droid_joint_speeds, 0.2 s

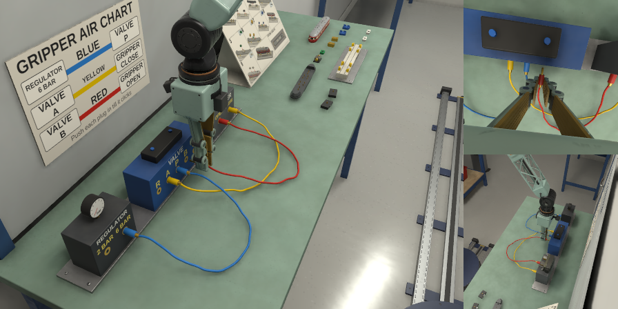R joints 43 48 97 0 35 8, 630 -560 73, 0 0 -100, -78 -62 0, 13. Torso joints 227. Base. Camera 916 181 750, -34 -69 -64, -90 44 0

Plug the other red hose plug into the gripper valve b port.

[0.01, 0.03, -0.09, 0.00, 0.05, -0.01, 1.00, 0.000, 0.000, 0.000, 0.00]
